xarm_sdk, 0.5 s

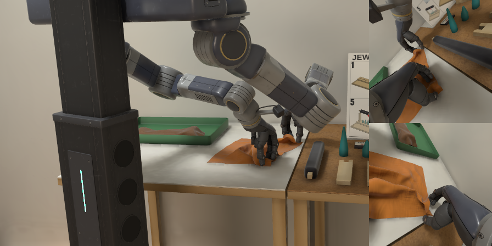R 606 -105 811, 0 0 -100, 47 88 0, 36, tips 15 21 124, 24 72 125, 6 72 125, -10 40 65, -21 39 59. L 413 -117 795, 0 0 -100, -100 -7 0, 36, tips 15 -23 124, 23 -76 124, 6 -72 125, -10 -41 63, -22 -39 58. Base. Camera -875 -887 1281, 75 62 -24, 63 -78 -7
right.set_servo_cartesian([606.5, -105.4, 810.8, 179.7, 0.2, 151.8])
right.set_gripper_position(320)
right.move_thumb(15.3, 21.2, 124.1)
right.move_index(23.8, 72.1, 125.4)
right.move_middle(6.2, 72.4, 124.9)
right.move_ring(-9.9, 40.1, 65.3)
right.move_little(-21.3, 39.1, 58.9)
left.set_servo_cartesian([413.2, -117.0, 795.0, -179.8, -0.1, -86.2])
left.set_gripper_position(321)
left.move_thumb(15.3, -22.8, 124.4)
left.move_index(22.7, -75.9, 124.1)
left.move_middle(6.2, -72.3, 125.2)
left.move_ring(-10.0, -40.7, 63.3)
left.move_little(-21.7, -39.2, 57.9)
base.move(0.0, 0.0, 0.0)

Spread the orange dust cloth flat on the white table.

right.set_servo_cartesian([606.2, -105.3, 810.9, 179.7, 0.1, 151.8])
right.set_gripper_position(330)
right.move_thumb(15.4, 20.3, 124.2)
right.move_index(23.5, 72.6, 125.5)
right.move_middle(6.1, 72.7, 124.8)
right.move_ring(-9.9, 40.2, 66.4)
right.move_little(-20.7, 39.3, 59.2)
left.set_servo_cartesian([404.7, -117.5, 793.0, -179.6, 0.0, -86.1])
left.set_gripper_position(253)
left.move_thumb(15.7, -32.1, 122.2)
left.move_index(23.2, -75.7, 125.0)
left.move_middle(6.0, -67.9, 123.8)
left.move_ring(-9.9, -40.7, 64.0)
left.move_little(-21.4, -39.3, 58.7)
base.move(-0.1, 0.0, 0.0)
